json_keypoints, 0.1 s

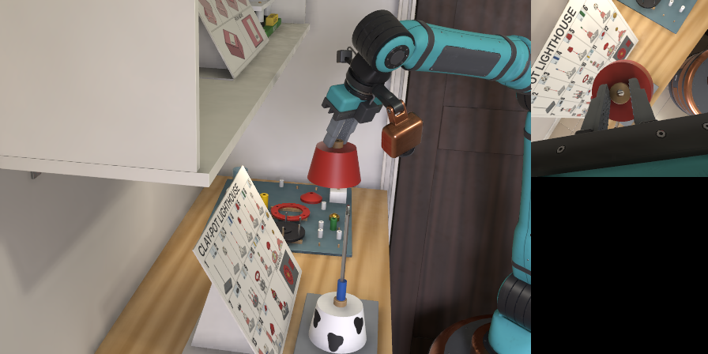R 388 556 1166, 41 -15 -90, -34 -94 0, 25. Camera -151 1630 1557, 51 -78 -37, -83 -56 3
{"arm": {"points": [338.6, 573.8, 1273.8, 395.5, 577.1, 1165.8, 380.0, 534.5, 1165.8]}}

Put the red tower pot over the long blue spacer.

{"arm": {"points": [289.7, 621.8, 1280.7, 342.3, 613.4, 1172.7, 335.5, 594.6, 1172.7]}}
